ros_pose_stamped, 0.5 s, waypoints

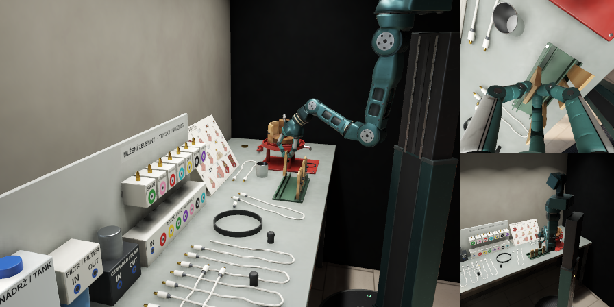R 338 -283 140, 12 -7 -99, -86 49 -14, 6, tips 0 -19 153, 7 4 148, -7 4 148. Base. Camera 926 1255 637, -20 -94 -29, -98 21 -1
pose: {position: {x: 0.3384, y: -0.2833, z: 0.1402}, orientation: {x: -0.504, y: 0.861, z: -0.061, w: 0.036}}
gripper: {position: 0.0064}
thumb: {thumb_x: 0.0000, thumb_y: -0.0192, thumb_z: 0.1526}
index: {index_x: 0.0066, index_y: 0.0038, index_z: 0.1480}
middle: {middle_x: -0.0066, middle_y: 0.0038, middle_z: 0.1478}
base: {forward: 0.0000, left: 0.0000, turn_left: 0.000}

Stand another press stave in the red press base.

pose: {position: {x: 0.2298, y: -0.3981, z: 0.2274}, orientation: {x: -0.486, y: 0.873, z: -0.017, w: 0.033}}
gripper: {position: 0.0000}
thumb: {thumb_x: 0.0000, thumb_y: 0.0033, thumb_z: 0.1407}
index: {index_x: -0.0095, index_y: -0.0055, index_z: 0.1366}
middle: {middle_x: 0.0089, middle_y: -0.0049, middle_z: 0.1367}
